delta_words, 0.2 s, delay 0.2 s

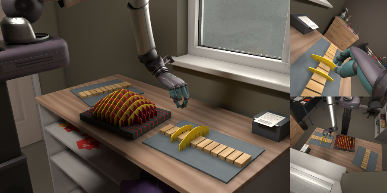R 121 477 1107, 16 97 -17, 69 -23 -68, 9, tips 15 35 125, 24 59 126, 7 59 125, -10 40 66, -22 39 59. Base. Camera 632, -1 37 93, 100 4 0

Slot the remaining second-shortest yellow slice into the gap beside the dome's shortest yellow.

R right 49 down 54 near 43 cw 1 tipright 1 open 1t500500500i499501499m500500500r500500499l500500500 B500500500
